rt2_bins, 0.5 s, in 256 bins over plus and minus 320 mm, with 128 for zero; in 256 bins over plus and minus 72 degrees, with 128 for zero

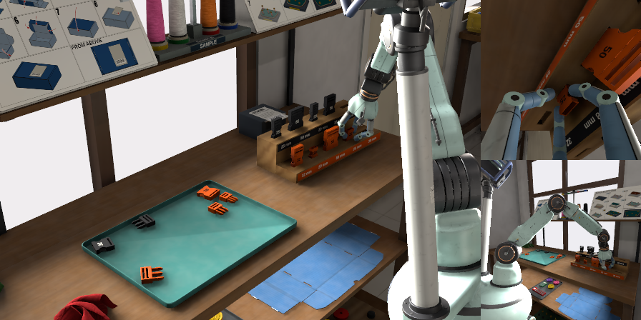R 453 -398 56, 32 -4 -95, 95 -1 32, 29, tips 0 -19 144, 23 10 145, -22 9 145. Base. Camera -492 1137 879, 61 -65 -46, -73 -68 -1

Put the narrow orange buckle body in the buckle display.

0 128 128 128 128 128 128 188 128 124 129 132 130 130 124 130 130 128 128 128
